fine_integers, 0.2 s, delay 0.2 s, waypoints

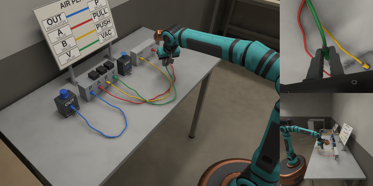R 718 -146 954, 24 -19 -95, 60 80 -1, 13. Camera 174 725 1697, 47 -55 -69, -77 -64 -1
71835,-14603,95403,8895,27005,-1517,1264

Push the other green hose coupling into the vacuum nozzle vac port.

77526,-7264,95293,3973,28034,-611,28
